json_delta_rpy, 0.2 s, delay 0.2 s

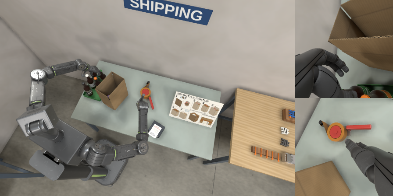R 578 -124 1060, 15 93 -35, 38 -38 -84, 25, tips 46 87 63, 22 120 81, 4 129 86, -15 122 82, -34 103 72. L 599 288 1075, -4 15 -99, -71 69 13, 37, tips 13 -15 104, 20 -64 105, 6 -64 105, -8 -34 56, -18 -33 50. Base. Camera 126 -495 2370, 35 19 -91, 49 -87 0

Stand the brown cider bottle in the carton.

{"right": {"position": {"x": 0.1, "y": 0.4, "z": 0.0}}, "left": {"position": {"x": -0.1, "y": 5.8, "z": -11.0}, "rotation": {"roll": 0.5, "pitch": 0.2, "yaw": -0.3}}}
